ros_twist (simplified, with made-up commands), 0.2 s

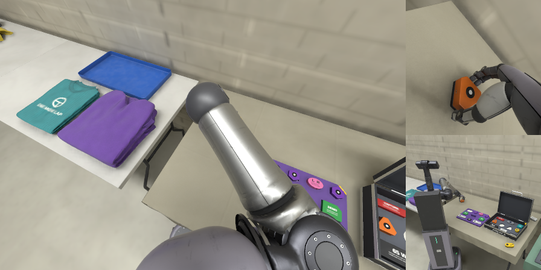R 565 -264 26, 0 0 -100, 66 -75 0, 60, tips 12 3 104, 20 76 105, 5 76 105, -8 34 55. Base. Head -14 57. Camera 119 -18 662, 52 -13 -84, -25 -97 0

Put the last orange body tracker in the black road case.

twist: {linear: {x: 0.000, y: 0.000, z: 0.000}, angular: {x: 0.00, y: 0.00, z: 0.00}}
gripper: {position: 0.050}
thumb: {thumb_x: 0.000, thumb_y: 0.012, thumb_z: 0.000}
index: {index_x: 0.000, index_y: -0.015, index_z: 0.000}
middle: {middle_x: 0.000, middle_y: -0.013, middle_z: 0.000}
ring: {ring_x: 0.000, ring_y: 0.000, ring_z: 0.000}
cmd_vel: {linear: {x: 0.000, y: 0.000}, angular: {z: 0.00}}
head: {pan: 0.00, tilt: 0.00}
